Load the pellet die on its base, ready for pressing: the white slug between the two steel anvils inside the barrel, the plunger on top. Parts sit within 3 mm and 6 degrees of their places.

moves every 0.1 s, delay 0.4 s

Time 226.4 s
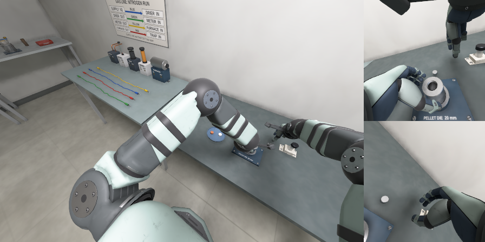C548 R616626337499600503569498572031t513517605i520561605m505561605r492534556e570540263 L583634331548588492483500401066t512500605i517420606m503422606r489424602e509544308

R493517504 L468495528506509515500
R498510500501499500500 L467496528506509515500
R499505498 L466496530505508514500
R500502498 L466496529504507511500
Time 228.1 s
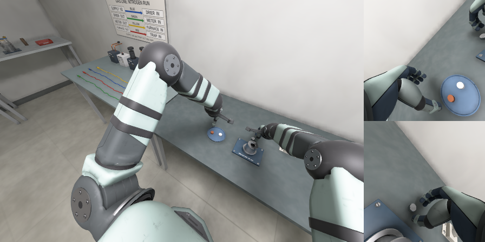C548 R604639346499600503560498580031t513517605i520561605m505561605r492534556e567552269 L545625362503600501455502411065t512500605i518422606m503423605r490422602e487528314

hold
Li500499500
Lt500502500i501496500m500498500r500506499
Lt501506500i501492500m501494500r500522493
Lt501509499i502491499m502490500r501541472
Lt500508499i502493499m502490500r502535459
Lt500505499i501497499r502518466
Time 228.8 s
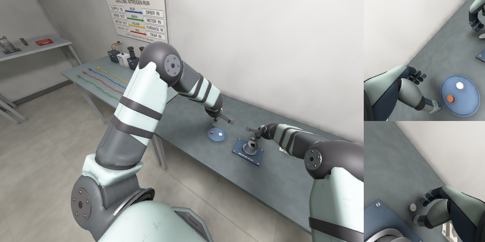C548 R604639346499600503560498580031t513517605i520561605m505561605r492534556e568552269 L545625362503600501455502411066t512500605i518421606m503422605r490424602e487528314

hold
Lr500501494
Lr500500496
R500501500
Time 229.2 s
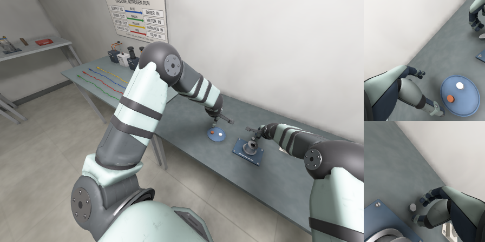C548 R604639346499600503560498580031t513517605i520561605m505561605r492534556e567552269 L545625362503600501455502411081t513509604i520412605m505412606r491465568e487528314

R499505503
R498509504
R499511503
R499511501t500504500i500497500m500496500
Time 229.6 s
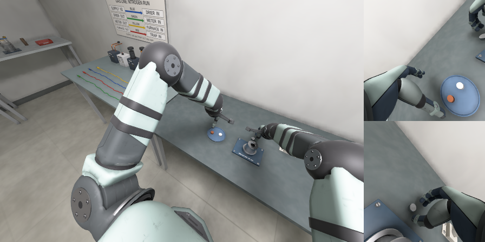C548 R604639346499600503560498580031t513517605i520561605m505561605r492534556e568552269 L545625362503600501455502411081t513510603i520411604m506410606r492466556e487528314

R499509500t500506500i500496500m500495500
R500506499i500496500m500495500
Rt500505500i500496500m500495500
Rt500504500i500496500m500495500
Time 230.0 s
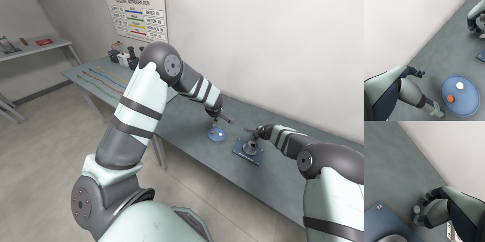C548 R604644348499600503560498580031t513517605i520561605m505561605r492534556e568556270 L545625362503600501455502411081t513510603i520411604m506410606r492466556e487528314

Rt500504500i500496500m500495500
Rt500505500i500495500m500494500
Rt500500499i500495500m500500499
Rt500504499i500499500m500498499
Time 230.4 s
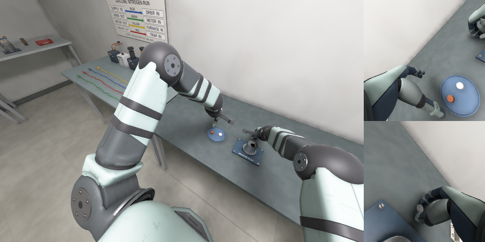C548 R604646348499600503560498580018t513524605i520556605m505554605r492534556e568558271 L545625362503600501455502411081t513510603i520411604m506410606r492466556e487528314

Rt501510497i500498499m500496498r500500498
Rt501512497m500495498
R499494499t501510497i499497498r500500497 L497497502500499500500t500497501i500503501m500503500
R499485498i499495499m499494498e503493498 L492493508500497500500t500494501i500507501m500507500
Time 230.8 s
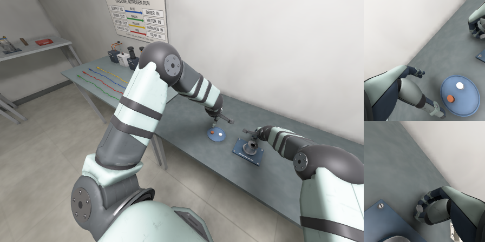C548 R604646348499600503560498580015t513524605i520552606m505552606r492534556e568558271 L545625362503600501455502411081t513510603i520411604m506410606r492466556e487528314

R498473497i499495499r500500498e505483494 L488491512500496500500t500491501i500510501m500510500
R497462495500499500500r500500498 L487493513500496500500t500489500i500510500m500511500
R492456488500498500500 L491496510t500489500i500510500m500511500
R485457478500498500500t500510497r500500498 L496498504501499499500t500489500i500510500m500511500
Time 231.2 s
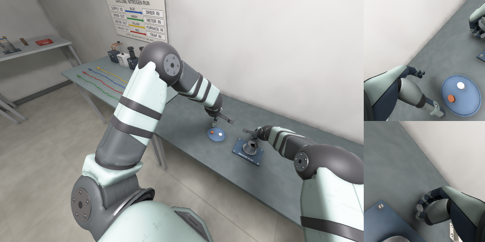C548 R604645348499600503560498580013t513526604i520553605m506552605r492534553e568558271 L544624363503600501456502410081t513509604i520413605m505412605r492466556e486528314

R480466469500498500500i499495498r500500498 Lt500489500i500510500m500511500
R476479464t500512497i499494498r500500498 Lt500489500i500510500m500511500
R479493467t500513496m500494497r500501498e497477484 L500499499t500496500i500501500m500502500
R485503477e504490491 Lt501485497i500507499m500507498r500500498
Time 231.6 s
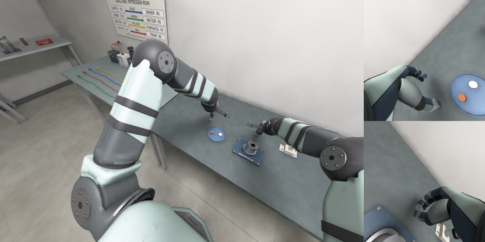C548 R601629344500600504558497581013t513526604i520553606m505551605r492534551e568545266 L540622368503600501460502408057t513496605i520426606m505426606r492466556e483527315

R491507487t500511497r500501499e504499498 Lt499500500i500503500m500503500r499500500
R496507494m500495498r500501499 Lt500499500i500504500m500503500r500500501
R499505497 Lt500492499i500505499m500505499r500499500
Rr500501499 Lt500500501i500501500m500501500r501500500
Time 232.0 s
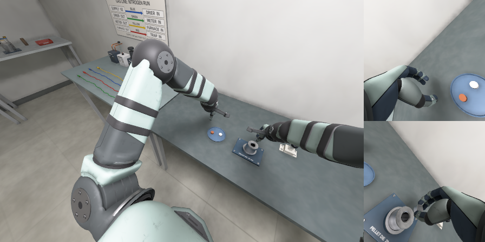C548 R593622331500600504557497582012t513527604i520553605m505551605r492534548e564528258 L540622369504600501461503408037t513485605i520435606m505436606r492466556e484528316

R499500499 Lt500502500m500499500
R499500499500499500500 Lt500505501
Li500499500
Lt500501500r499500500
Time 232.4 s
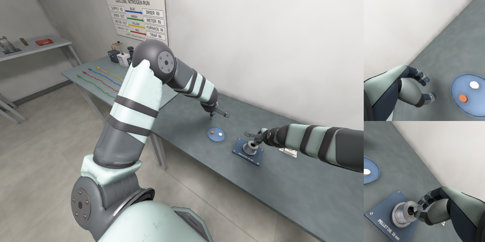C548 R591625329499600503557498582013t513526604i520553605m505551605r492535547e564528257 L540622368504600501461503408023t513477604i520441605m505442604r492466555e483528316

hold
hold
hold
hold
hold
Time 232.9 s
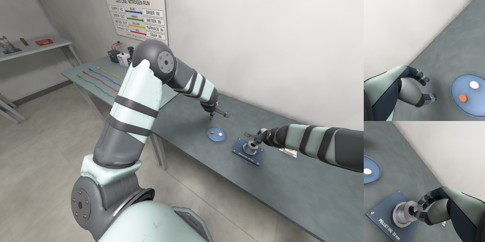C548 R591625329499600503557498582013t513526604i520553605m505551605r492536547e564528257 L540622368504600501461503408030t513482605i520440605m505440605r491466555e483528316

R499505499
R498511500
R498510500
R499506499
R499503498
R499502498
hold
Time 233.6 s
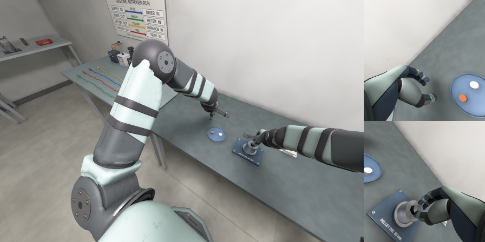C548 R590627329499600503557498582013t513526604i520553605m505551605r492536547e565530258 L540622369504600501461503408030t513482604i520440605m505440605r491466555e483528316

hold
R500500499
R500501499
hold
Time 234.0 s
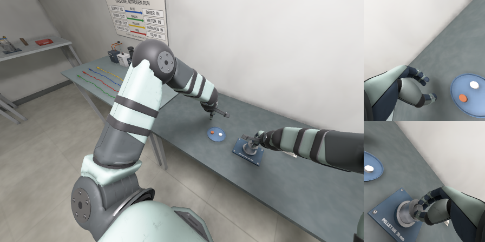C548 R590630329499600503557498582013t513526604i520553605m505551605r492536547e565531259 L540622368504600501461503408030t513482604i520440605m505440605r491466555e483528316

hold
Rt500506498i499497499m500497499
Rt500499500i500499500m500499500
Ri500501500m500501500
hold
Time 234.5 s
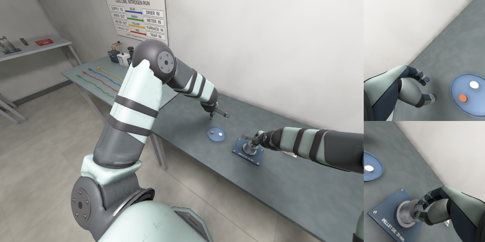C548 R590630329499600503557498582013t513526604i520553605m505551605r492536547e565531259 L540622369504600501461503408030t513482604i520440605m505440605r491466555e483528316

Rt500499500i500501500m500502500
Ri500501500m500502500
Rt500494500i500505500m500506500
Rt500490500i500509500m500510500r500499504
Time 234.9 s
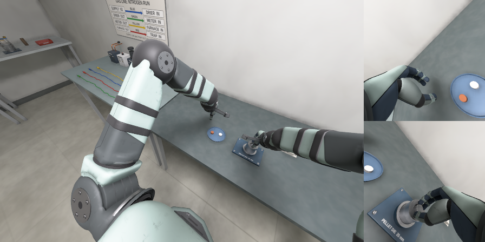C548 R590630330499600503557498582015t513525604i520554605m505552605r492536547e565531259 L540622369504600501461503408030t513482604i520440605m505440605r491466555e483528316

Rt500490500i500506500m500511500r500498505
Rt499491500i500502500m501508500r500498506
Rt500497500m501505500r500499505
R500500499t500501500i500499500
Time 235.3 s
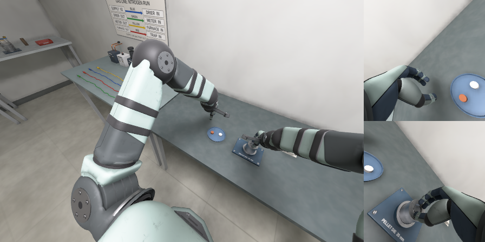C548 R590630329499600503557498582020t513523604i520557605m505556605r492536547e565531259 L540622369504600501461503408030t513482604i520440605m505440605r491466555e483528316

R501496499t500503500m501500500r500500502 L503501496
R502489498i500499500m500497500 L509504490500501500500
R508483497502504501500t500496500i500505500m500501500 L516509483500504500500
R518479495505509502500 L523516478500506500500
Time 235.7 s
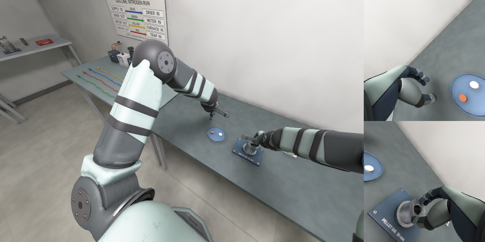C548 R590630329499600503557498582036t513514604i520562605m505565605r492534554e565531259 L540622369504600501461503408030t513482604i520440605m505440605r491466555e483528316

R525481493506513503500 L524522478500507500500
R528486492507515504500 L522526480500508501500
R528492492507515504500 L515525486500507500500
R526494493507515504500 L508520493
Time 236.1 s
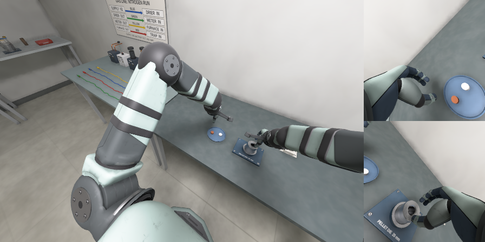C548 R594624329498600507562496578039t513514604i520565605m506566605r492534555e566528256 L547626363504600501456502410030t513482604i520440605m505440605r491466555e489530315

R524495493507515504500 L502514497500501500500
R523496493508515504500 L499508498
R524497493508516504500 L499504499
R524498493507515503500 L500501499
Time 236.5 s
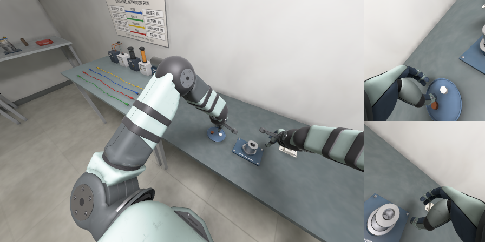C548 R604620326495599516576493564041t513512604i520566605m506566605r492534555e570526253 L553636357503600500448502415030t513482604i520440605m505440605r491466555e494535316

R523498494507515503500
R524499494507515504500
R524500494508515504500
R525501494508516504500
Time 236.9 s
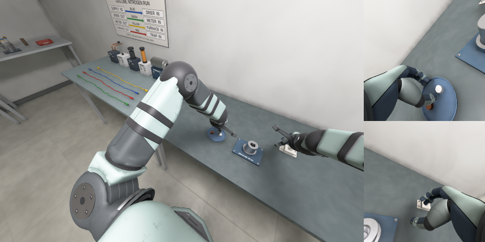C548 R615618324494596529590492544041t513512604i520566605m506566605r492534555e576527250 L553640357503600500448502415030t513482604i520440605m505440605r491466555e496538316

R526501495507515504500
R527502495507515504500
R529505496507514503500 L499500500
R530510498506512503500
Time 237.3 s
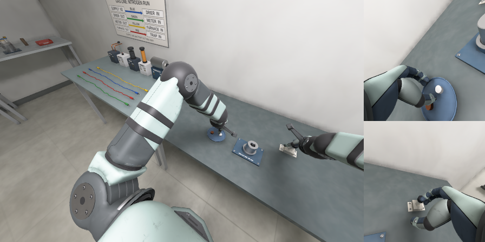C548 R626618322496591541597494522041t513512604i520566605m506566605r492534555e581529249 L554640356503600500448502415030t513482604i520440605m505440605r491466555e496539316

R525513501504509502500
R514513504
R505510505
R500506504
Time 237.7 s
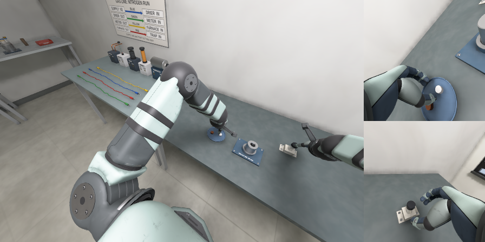C548 R639620321501586551600499500041t513512604i520566605m506566605r492534555e587534249 L554640357503600500448502415030t513482604i520440605m505440605r491466555e496539316

R499502502
hold
R499500499
hold
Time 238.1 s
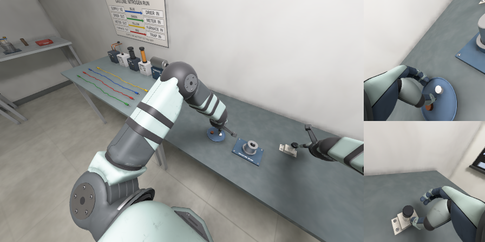C548 R645626323503585552600500494041t513512604i520566605m506566605r492534555e590542251 L553640357503600500448502415030t513482604i520440605m505440605r491466555e496539316

hold
L499499499
hold
hold
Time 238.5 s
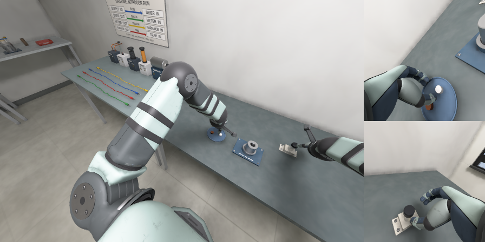C548 R645626323503585552600500494041t513512604i520566605m506566605r492534555e590543252 L553640357503600500448502415030t513482604i520440605m505440605r491466555e496539316

hold
R499499500
hold
R498499500
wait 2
L501505498
L502511497
L502515498
L502516499t500498500i500501500m500501500
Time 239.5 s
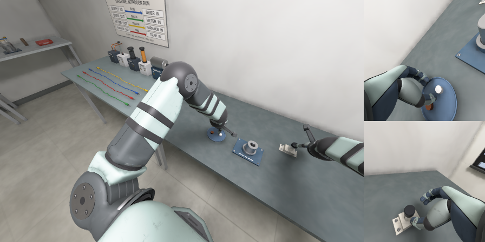C548 R645626323503585552600500494041t513512604i520566605m506566605r492534555e590543252 L553640356503600500448502415030t513482604i520440605m505440605r491466555e496539316

R499499499 L501513499t500495500i500505500m500504500
L500509499
L499505499t500496500i500505500m500504500
Lt500496500i500505500m500504500
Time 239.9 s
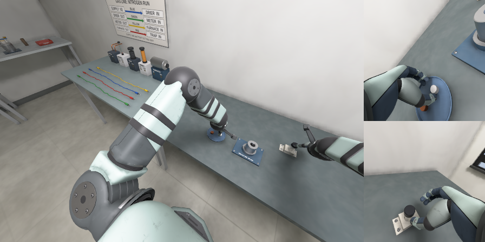C548 R645626323503585552600500494041t513512604i520566605m506566605r492534555e590543252 L554645356503600500448502415030t513482604i520440605m505440605r491466555e498542317

Lt500496500i500505500m500504500
Lt500496500i500505500m500504500
Li500501500m500504500
Lt500500499m500504501
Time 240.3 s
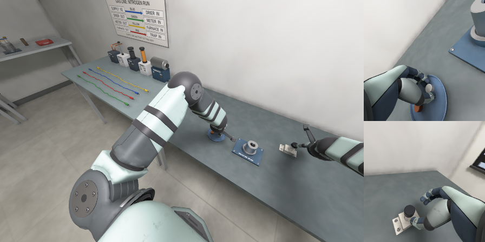C548 R645626323503585552600500494041t513512604i520566605m506566605r492534555e590543252 L555648356503600500448502415020t513477604i520445605m505444605r491466555e500545318

Lt500498499i500502499m500501500
Lt500493499i499504499m500501499
Lt501487497i499506498m500503498r500500498
Lt501484496i499507498m500505497
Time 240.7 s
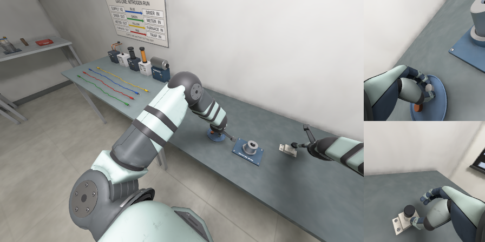C548 R645626323503585552600500494041t513512604i520566605m506566605r492534555e590543252 L555648356503600500448502415015t513476605i520448606m505448605r491466555e500545318

Lt501486496r500500497
hold
Lr500500498
Lr500500498
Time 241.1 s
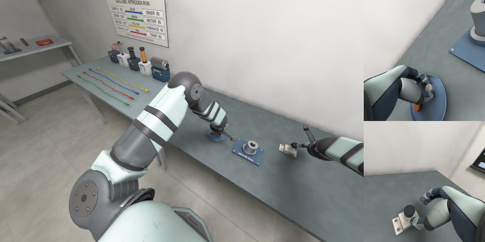C548 R645626323503585552600500494041t513512604i520566605m506566605r492534555e590543252 L555648356503600500448502415013t513474604i520449605m506449605r491466554e500545318

hold
L499499499r500499498
L499492499
L500482499r500499498
L501470497500503500500
L504461493500507500500
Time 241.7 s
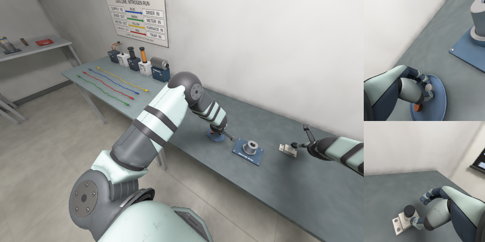C548 R645626323503585552600500494041t513512604i520566605m506566605r492534555e590543252 L555648356503600500448502415012t513474604i520450605m506449605r491466551e500545318

L513459487500512500500t502487496m499506498r500499498
L522462481500515500500
L530471475501517500500
L535481471501517500500e508498492
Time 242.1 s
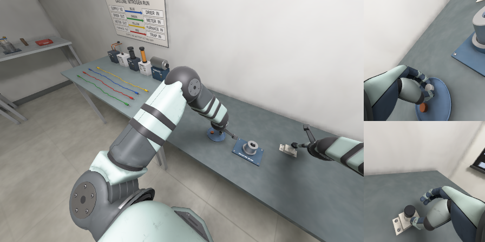C548 R645626323503585552600500494041t513512604i520566605m506566605r492534555e590543252 L555641355503600500446502416012t512474604i520449605m506449605r491465549e497540316

L537489469500516500500e513505493
L537495469500515500500e519509491
L533502472500510499500e521512490
L527506476500505499500
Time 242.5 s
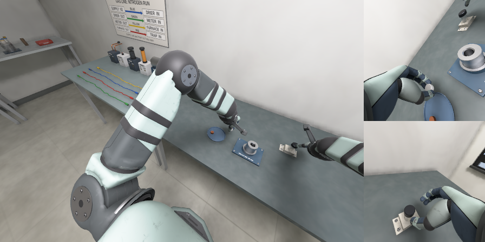C548 R645626323503585552600500494041t513512604i520566605m506566605r492534555e590543252 L565626348503600500430502429012t513474604i520449605m505449605r491464547e496531310

L518508484
L510509491
L503507496
L499505498
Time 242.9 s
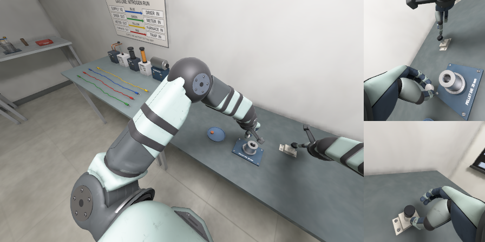C548 R645626323503585552600500494041t513512604i520566605m506566605r492534555e590543252 L581624335503600500416502445012t513474604i520449605m505449605r491464547e503533306

L498503500
hold
hold
hold
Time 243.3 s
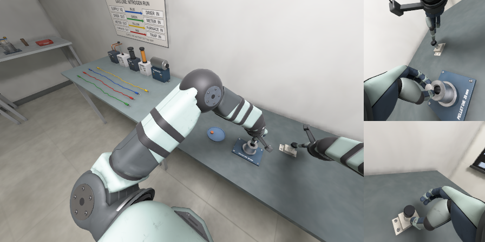C548 R645626323503585552600500494041t513512604i520566605m506566605r492534555e590543252 L587627330503600500415502447012t513474604i520449605m505449605r491464547e508537304

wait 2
L497499500
hold
L498499500
hold
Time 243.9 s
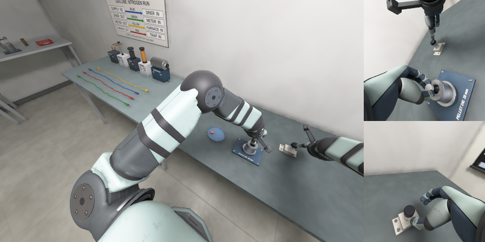C548 R645626323503585552600500494041t513512604i520566605m506566605r492534555e590543252 L587628331503600500416503447012t513474604i520449605m505449605r491464547e508538304

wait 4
L500503498
L501507497
L501507497
L500505499
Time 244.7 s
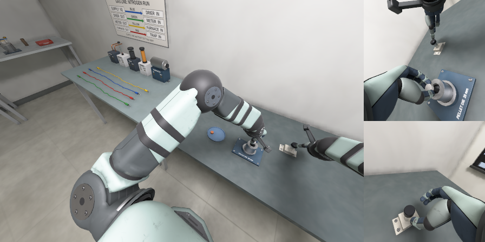C548 R645626323503585552600500494041t513512604i520566605m506566605r492534555e590543252 L586628331503600500416503447012t513474604i520449605m505449605r491464547e508538304

L499503500
L498502500
Lt501488496i498508497
hold
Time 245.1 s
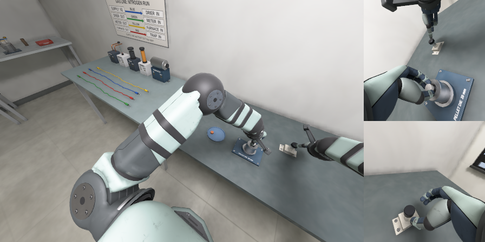C548 R645626323503585552600500494041t513512604i520566605m506566605r492534555e590543252 L587631330503600500416502447012t513474604i520449605m505449605r491464547e509539304

hold
L499500499
L499499498
hold
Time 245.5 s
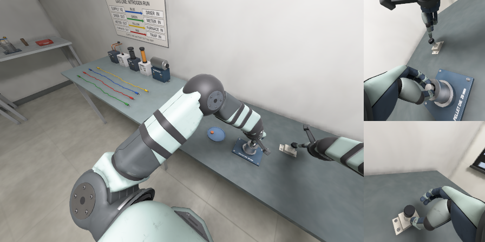C548 R645626323503585552600500494041t513512604i520566605m506566605r492534555e590543252 L587632330503600500416503447012t513474604i520449605m505449605r491464547e509540304

Lt500490497i499506498m500505498
Lt500492498m500504498
hold
Lt500494499i499504499m500503499
